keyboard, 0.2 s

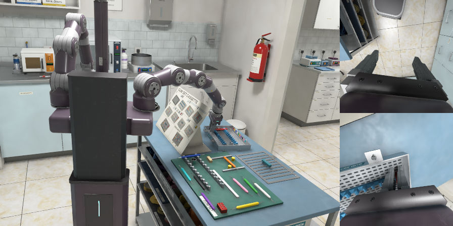R 323 747 1690, -6 95 30, -19 -31 93, 11. L -438 577 1591, 0 100 0, -100 0 -7, 94. Base. Camera 776, 2 36 93, 100 -7 0

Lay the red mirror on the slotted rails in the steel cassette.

R> s1 z15
